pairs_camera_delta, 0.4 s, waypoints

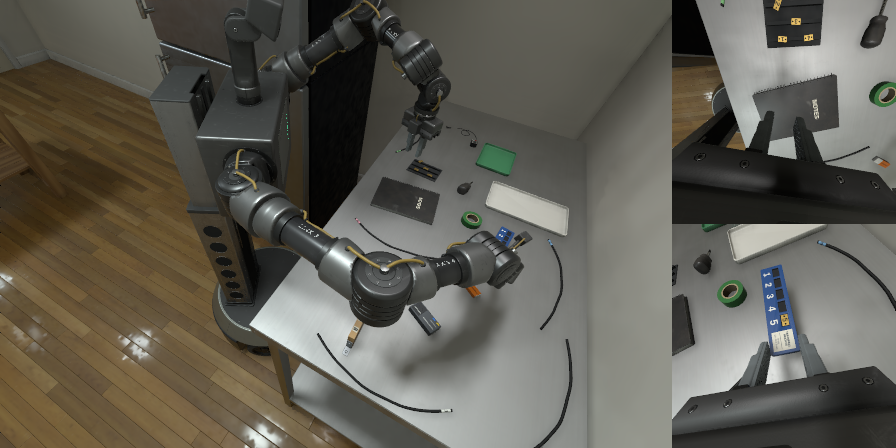R 424 100 844, 39 6 92, 78 51 -37, 39. L 248 -235 983, -6 65 76, 66 60 -46, 28. Base. Camera 1639, 6 -65 -76

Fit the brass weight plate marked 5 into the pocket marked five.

R: position x=+48 y=+53 z=-26 rotation rx=-0.3 ry=-1.1 rz=-1.9 grip=-10 | L: position x=+0 y=+0 z=+0 rotation rx=-0.1 ry=-0.4 rz=+0.3 | base forward=+0 left=+0 turn_left=+0.0
